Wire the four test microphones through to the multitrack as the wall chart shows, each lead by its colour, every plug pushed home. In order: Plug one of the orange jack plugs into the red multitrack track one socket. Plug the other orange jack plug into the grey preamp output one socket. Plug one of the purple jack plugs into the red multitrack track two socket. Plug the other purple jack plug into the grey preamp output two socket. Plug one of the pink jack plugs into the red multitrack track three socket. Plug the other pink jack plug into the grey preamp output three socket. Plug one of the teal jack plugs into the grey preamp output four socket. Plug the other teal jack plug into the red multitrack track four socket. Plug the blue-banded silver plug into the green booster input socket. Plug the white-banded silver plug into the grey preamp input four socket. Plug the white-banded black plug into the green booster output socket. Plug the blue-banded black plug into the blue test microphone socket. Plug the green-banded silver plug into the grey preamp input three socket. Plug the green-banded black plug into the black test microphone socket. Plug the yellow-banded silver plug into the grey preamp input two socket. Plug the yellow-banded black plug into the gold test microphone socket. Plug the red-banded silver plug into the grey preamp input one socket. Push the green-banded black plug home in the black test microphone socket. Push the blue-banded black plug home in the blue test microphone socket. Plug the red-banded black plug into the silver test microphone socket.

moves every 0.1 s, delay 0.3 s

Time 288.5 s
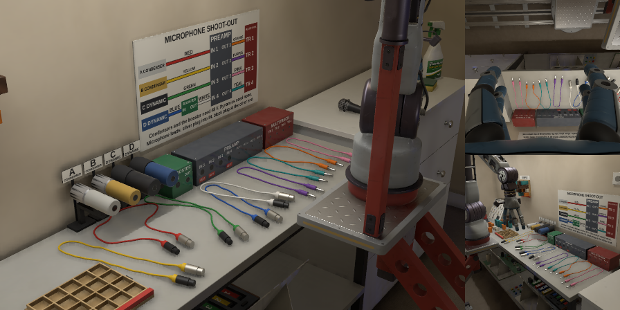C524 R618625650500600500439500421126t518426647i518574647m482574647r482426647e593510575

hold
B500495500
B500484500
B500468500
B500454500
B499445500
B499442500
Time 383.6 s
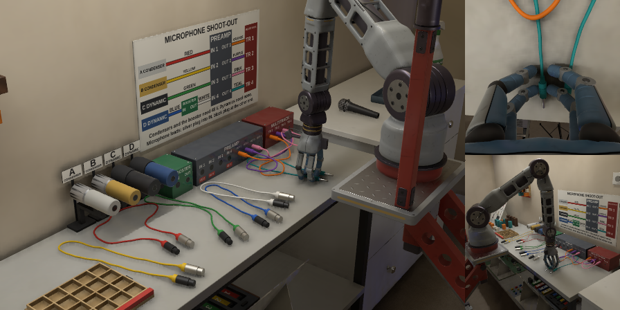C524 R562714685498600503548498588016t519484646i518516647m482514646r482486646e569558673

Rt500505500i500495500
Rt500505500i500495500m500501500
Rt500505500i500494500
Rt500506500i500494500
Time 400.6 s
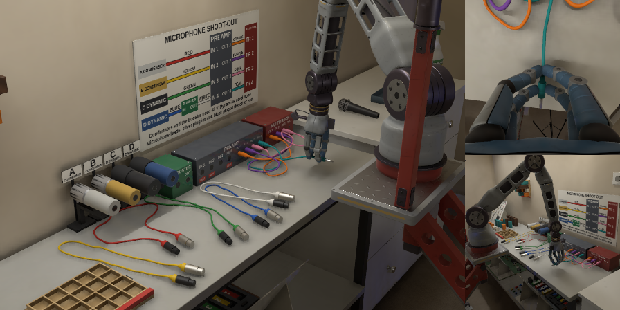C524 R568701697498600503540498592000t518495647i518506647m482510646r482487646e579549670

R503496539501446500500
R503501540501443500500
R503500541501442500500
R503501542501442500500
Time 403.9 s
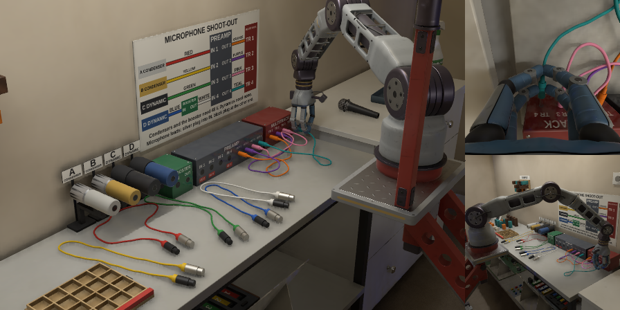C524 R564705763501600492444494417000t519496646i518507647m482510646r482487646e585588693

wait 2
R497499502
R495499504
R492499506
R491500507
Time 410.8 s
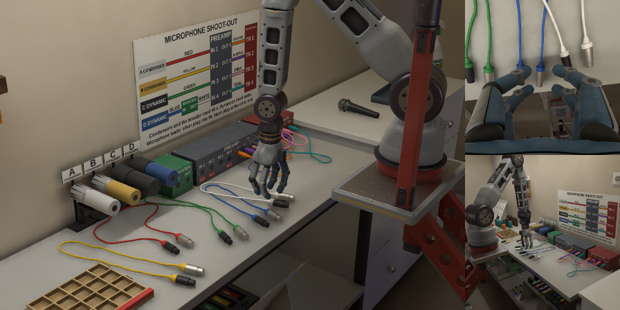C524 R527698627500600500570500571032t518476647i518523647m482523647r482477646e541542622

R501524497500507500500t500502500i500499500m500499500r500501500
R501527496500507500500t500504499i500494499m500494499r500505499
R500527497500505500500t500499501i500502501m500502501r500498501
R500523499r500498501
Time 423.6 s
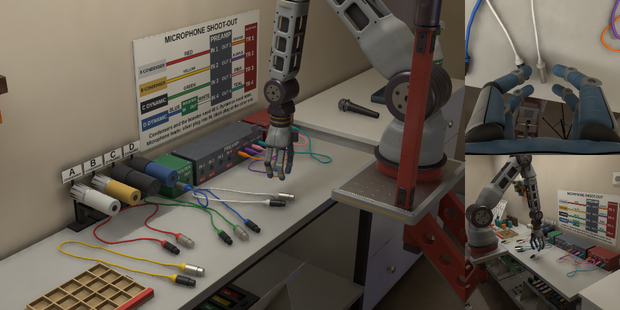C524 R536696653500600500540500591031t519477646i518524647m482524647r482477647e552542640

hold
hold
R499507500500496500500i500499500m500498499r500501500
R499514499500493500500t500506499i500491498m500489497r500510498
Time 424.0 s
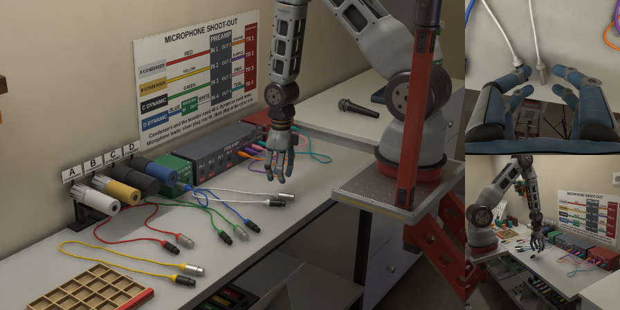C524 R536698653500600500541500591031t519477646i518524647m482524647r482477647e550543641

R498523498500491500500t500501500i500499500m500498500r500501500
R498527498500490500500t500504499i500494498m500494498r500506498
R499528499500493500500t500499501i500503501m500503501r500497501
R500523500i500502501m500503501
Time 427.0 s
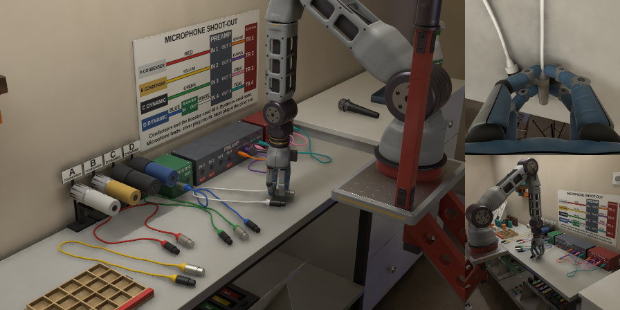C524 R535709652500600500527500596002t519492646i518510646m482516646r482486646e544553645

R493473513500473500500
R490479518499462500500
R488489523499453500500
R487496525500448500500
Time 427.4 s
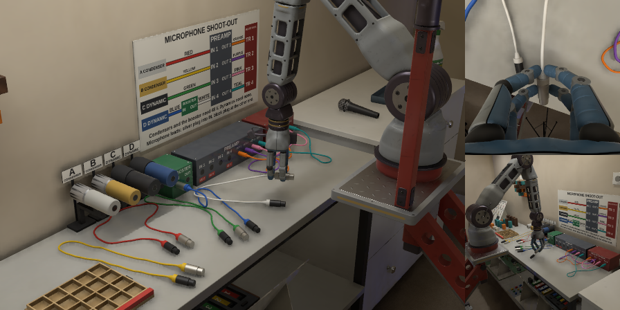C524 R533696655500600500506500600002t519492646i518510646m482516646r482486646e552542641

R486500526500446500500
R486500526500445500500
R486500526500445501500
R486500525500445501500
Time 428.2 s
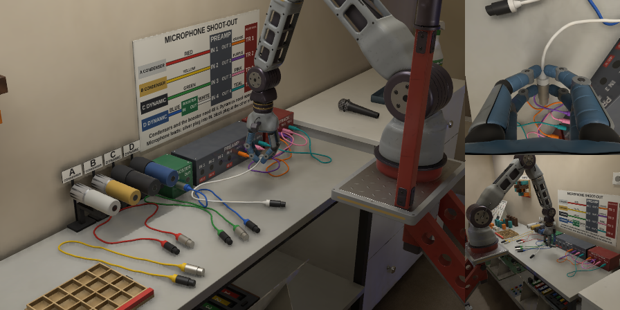C524 R522693676500600500401500512002t519492646i518510646m482516646r482486646e553546648

R488504522500453501500
R489507519500460501500
R491514514500473500500
R493518509501485500500
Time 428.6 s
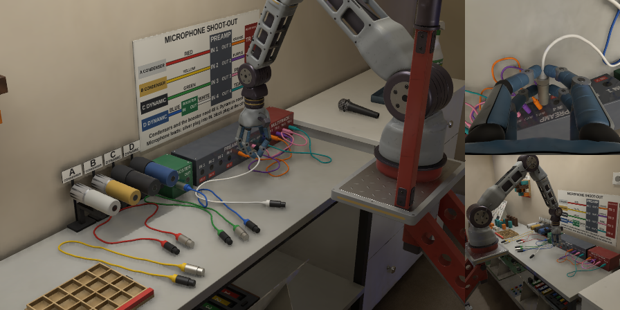C524 R517693685500600500415500448002t519492646i518510646m482516646r482486646e552549651

R495521506501493500500
R496521504
R496517503
R498512502
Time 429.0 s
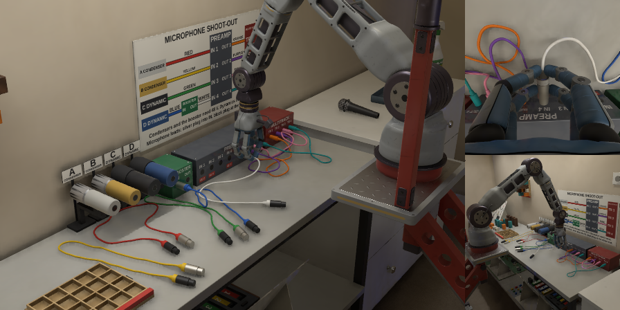C524 R514699690500600500437500422002t519492646i518510646m482516646r482486646e549555655

R499506501
hold
hold
hold
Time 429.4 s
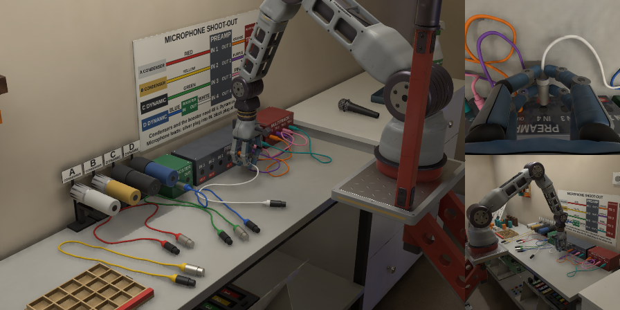C524 R513706691500600500438500421002t519492646i518510646m482516646r482486646e547561658

R498499501
R496499503
R494500505499501500500
R492500506
R491500507
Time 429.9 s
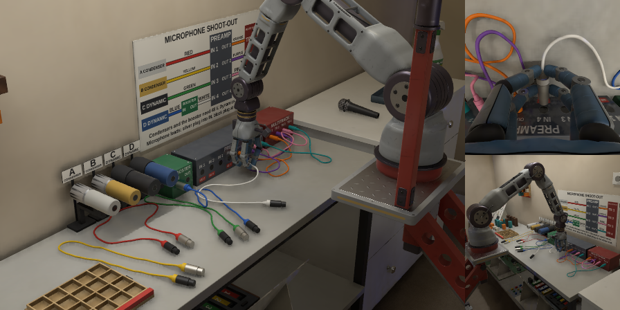C524 R512706691500600500438500421002t519492646i518510646m482516646r482486646e546562658

R491500507
R494500505
R496500504
R497500502
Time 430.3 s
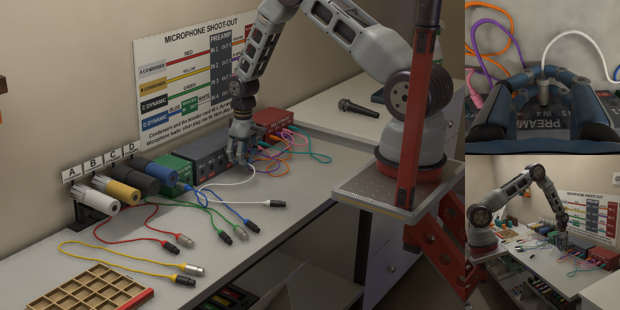C524 R508706694500600499438500422002t519492646i518509646m482516646r482486646e545564659

hold
hold
hold
R497500503
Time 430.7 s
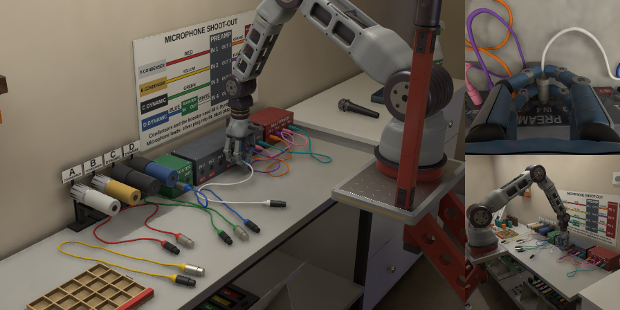C524 R507706695500600499438500422002t519492646i518510646m482516646r482486646e545565659

R495499504
R492499506
R491499507
R490500508
R490499508
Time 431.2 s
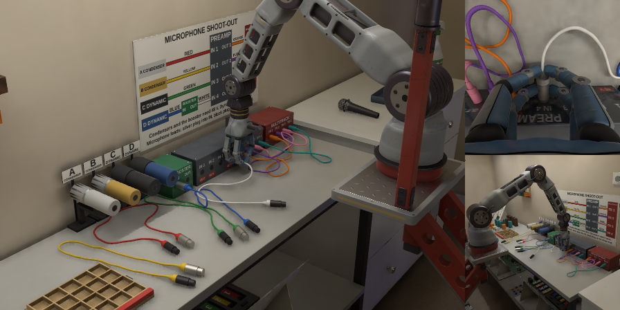C524 R507706696500600499437500422002t519492646i518510646m482516646r482486646e545565659

R492499506
hold
hold
R494499504
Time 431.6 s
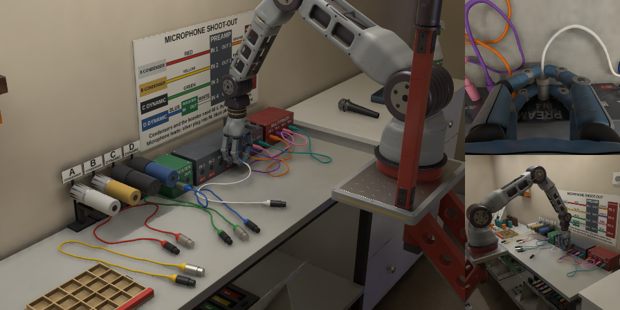C524 R505706697501600498438500422002t519492646i518510646m482516646r482486646e544567660

R497499503
R499499501
R500500499
R500500499
hold
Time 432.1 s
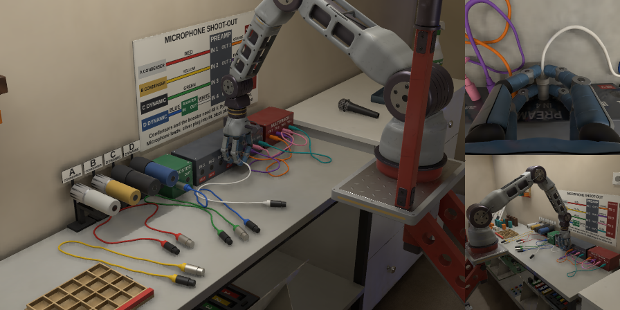C524 R505706697501600499438500422002t519492646i518509646m482516646r482486646e544567660

hold
Rt500520489i500471483m500471486r500529485
Rt500506495i500487492m500485493r500515493
Rt500491499i500506499m500501499r500498499
Rt500486500i500514500m500507500r500492500
Rt500485501i500516501m500508501r500492500
Rt500492501i500510501m500507501r500493501
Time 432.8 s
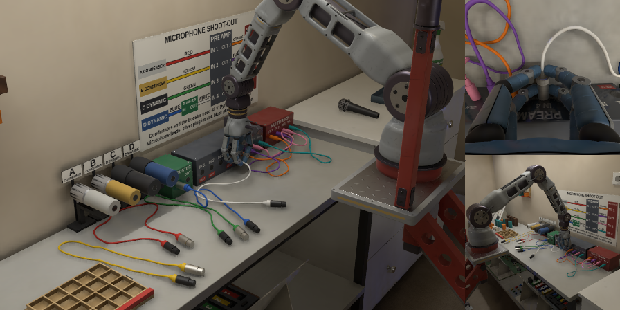C524 R505706697500600500438500422003t519491646i518509646m482516646r482485646e544566659

Rt500498501m500503501r500497501
Rt500501500m500500501
R501497500i500499500m500499500r500501500
R501493499
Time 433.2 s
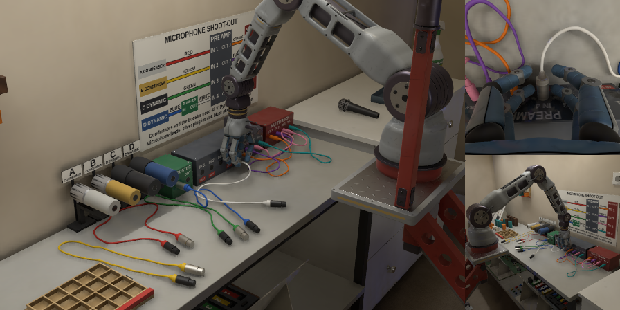C524 R505706697500600499438500422032t519476646i518523646m482523646r482477646e544566659

R502486499
R502480498
R504477496500504500500
R505478491500509500500
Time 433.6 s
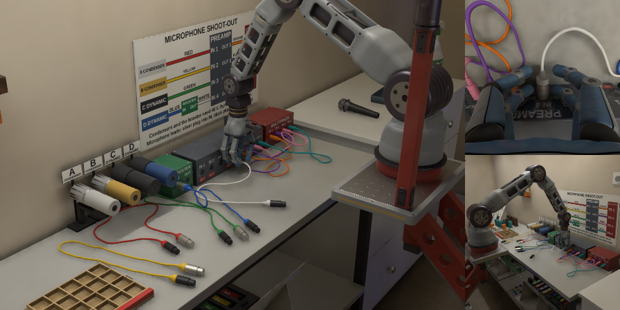C524 R506704696500600499438500422030t519477646i518523646m482523647r482477647e545564658

R507483484500519500500
R509489477500530499500
R511495470500541499500
R513498465500548500500
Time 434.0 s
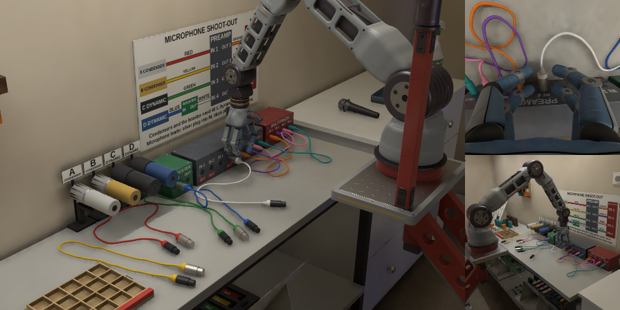C524 R507696695500600500433500426030t519477646i518523646m482523646r482477647e548558656

R514500462500552500500
R514500462500553500500
R514500462500553500500
R514499462500553500500
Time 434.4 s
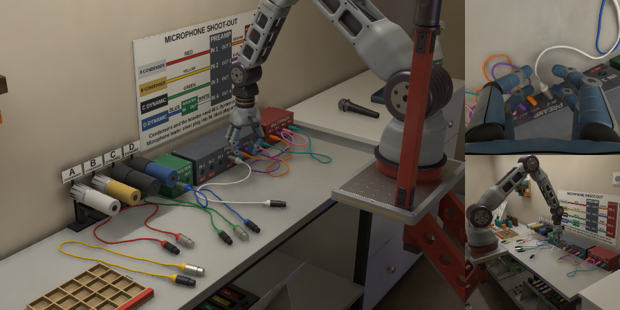C524 R512693683500600500404500471030t519477646i518523646m482523646r482477647e549550650

R514500461499554499500
R514500461499554500500
R514500462500553500500
R514499463500552499500
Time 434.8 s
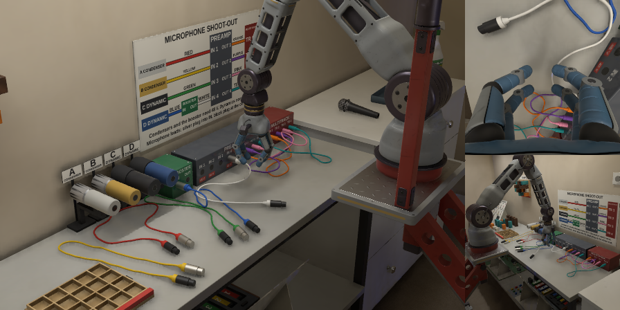C524 R518693665500600500416500554030t519477646i518523646m482523646r482477647e549544640

R513502466500547499500
R511505472500539500500
R507508480500528500500
R504510489499517500500
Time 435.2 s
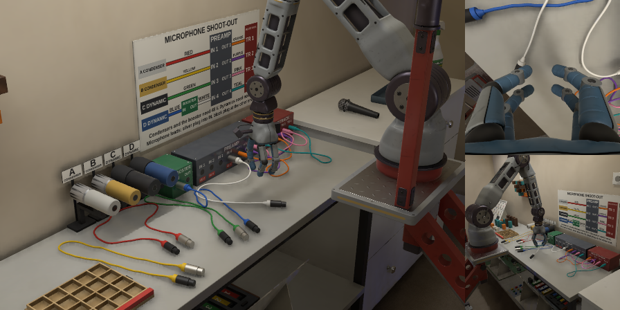C524 R524693649500600500476500597030t519477646i518523646m482523646r482477647e548540633

R502509495500508500500
R501508499
R500505499
hold
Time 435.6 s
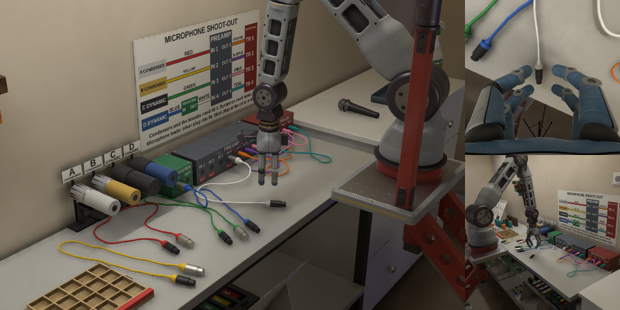C524 R527696642500600500510500600030t519477646i518523646m482523646r482477647e546541631

hold
hold
R501507499t500501500i500499500m500499500r500502500
R501515498t500502499i500497499m500496499r500504499
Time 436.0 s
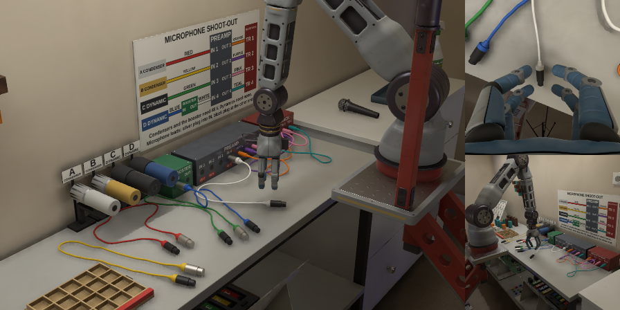C524 R527698641500600500512500599030t519477646i518523646m482523646r482477647e544543632

R502524497t500509497i500486496m500486496r500515495
R502528496t499500500i500500501m500499500r500501500
R502528497t500506498i500491497m500491497r500510497
R501523499t500497502i500506502m500506502r500493502
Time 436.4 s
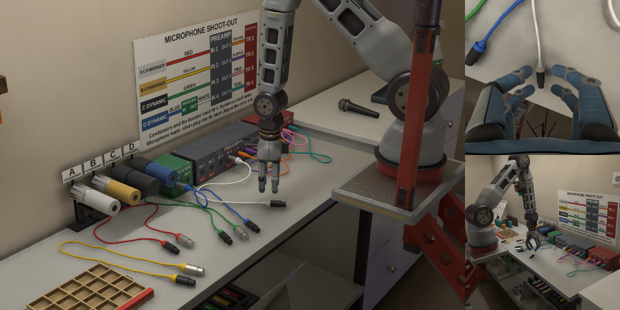C524 R527702641500600500512500599026t519479646i518521646m482520646r482480646e542546633

R501515500
R500508500
hold
R500501500
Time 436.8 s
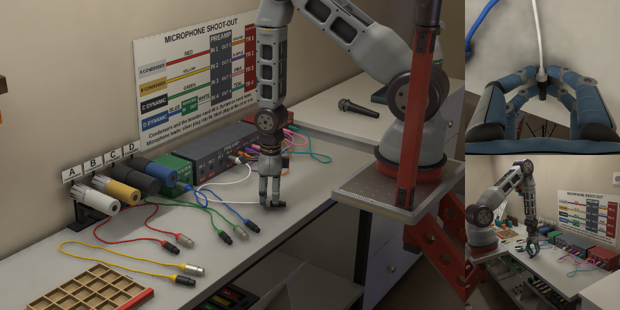C524 R528713640500600500512500599019t518482645i518516645m482516645r482484645e535555636

hold
hold
Rt500502500i500499500m500499500r500501500
Rt500505500i500495500m500496500r500504500
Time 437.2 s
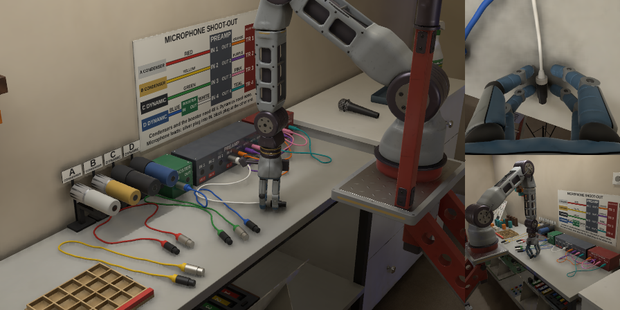C524 R528714640500600500512500599026t518480647i518521646m482520646r482479646e534557636

Rt500505500
Rt500505500i500495500m500496500r500504500
Rt500505500i500495500m500495500r500504500
Rt500505500i500495500r500504500
Rt500505500i500495500m500501500r500499500
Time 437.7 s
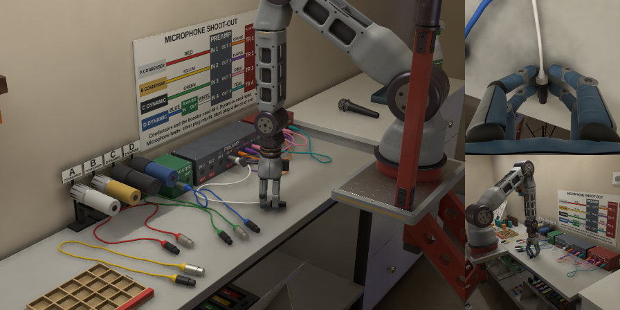C524 R528714640500600500512500599018t518484647i518517646m482518646r482482646e534557636

Rt500505500i500495500
Rt500501500i500495500
Rt500504498i500494497m500492497r500507498
Rt500513494i500482491m500479492r500520493
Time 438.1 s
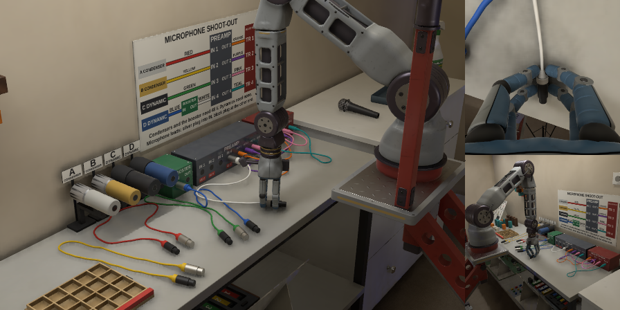C524 R528714640500600500512500599006t518490647i518512647m482517647r482483647e534557636

Rt500521488i500472483m500470485r500530485
Rt500523487i500469481m500468483r500532483
hold
Ri500470482
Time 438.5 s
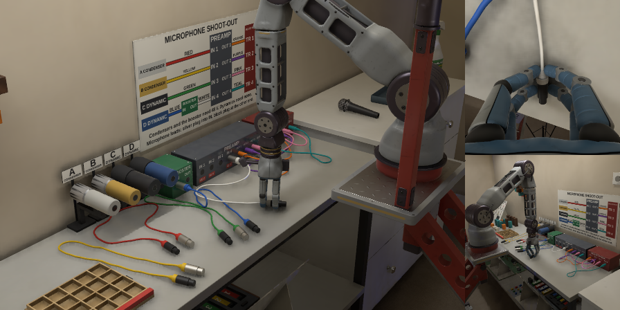C524 R528714640500600500512500599003t518491647i518510646m482515646r482485646e534557636

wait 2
R500494500
R500489500
R500489500
R500492501
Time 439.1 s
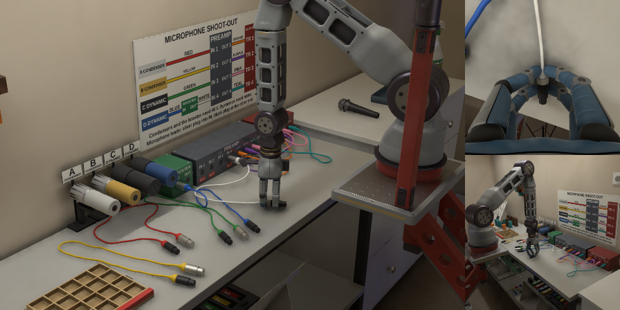C524 R528714640500600500512500599002t518492646i518509646m482514646r482486646e534557636

R501493500
R500492499
R499493499
R499493500
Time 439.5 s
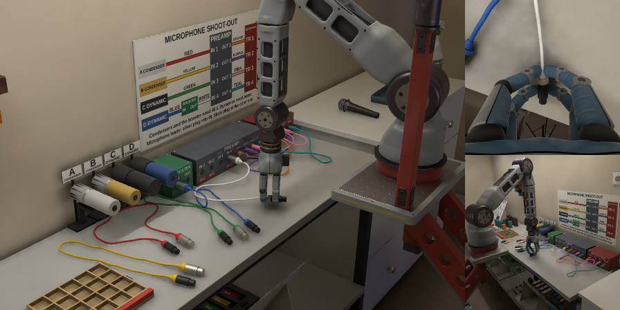C524 R528710640500600500512500599002t518492646i518509646m482514646r482486646e536554635

R500493501
R500493501
R499491500501499500500
R496481500501494500500
